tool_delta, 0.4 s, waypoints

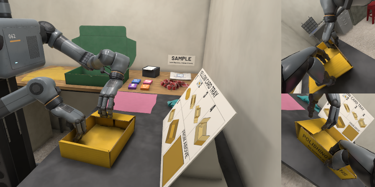R -244 413 633, 0 100 0, 99 0 -16, 0, tips 17 42 124, 24 56 124, 6 54 124, -13 52 120. L -139 360 739, -2 100 -4, 29 5 95, 57, tips 17 -10 123, 27 -84 124, 6 -84 124, -16 -82 121. Base. Camera 444, 0 35 93, 100 -1 0

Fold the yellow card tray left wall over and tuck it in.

R500498508502500500501t503526488i499483493m500492497r500497499 L499502511527500500498t500500500i500503500m500500500r500500500 B500500500
